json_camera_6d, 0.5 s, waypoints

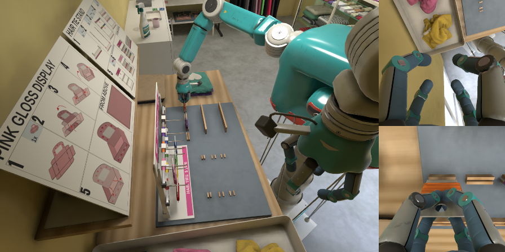R -29 -144 1207, 3 69 73, -64 57 -51, 1, tips 0 -6 124, 7 0 123, 0 7 123, -8 0 123. L 187 84 341, 3 69 72, -57 -58 58, 42, tips 0 28 123, 28 0 123, 0 -28 123, -28 0 123. Base. Camera 861, -3 -69 -72
{"right": {"position": [-0.029, -0.144, 1.207], "rotation": [0.767, 0.449, -0.459, -0.641, 0.571, -0.513], "gripper": 0.001, "thumb": [0.000, -0.006, 0.124], "index": [0.007, 0.000, 0.123], "middle": [0.000, 0.007, 0.123], "ring": [-0.008, 0.000, 0.123]}, "left": {"position": [0.187, 0.084, 0.341], "rotation": [-0.824, 0.426, -0.373, -0.565, -0.585, 0.582], "gripper": 0.042, "thumb": [0.000, 0.028, 0.123], "index": [0.028, 0.000, 0.123], "middle": [0.000, -0.028, 0.123], "ring": [-0.028, 0.000, 0.123]}, "base": [0.000, 0.000, 0.000]}

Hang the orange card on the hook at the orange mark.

{"right": {"position": [-0.029, -0.165, 1.185], "rotation": [0.768, 0.448, -0.459, -0.640, 0.571, -0.514], "gripper": 0.000, "thumb": [0.000, 0.006, 0.117], "index": [-0.009, 0.000, 0.113], "middle": [0.000, -0.010, 0.113], "ring": [0.007, 0.000, 0.113]}, "left": {"position": [0.188, 0.083, 0.341], "rotation": [-0.824, 0.425, -0.374, -0.565, -0.585, 0.582], "gripper": 0.042, "thumb": [0.000, 0.028, 0.123], "index": [0.029, 0.000, 0.123], "middle": [0.000, -0.029, 0.123], "ring": [-0.029, 0.000, 0.123]}, "base": [0.000, 0.000, 0.000]}
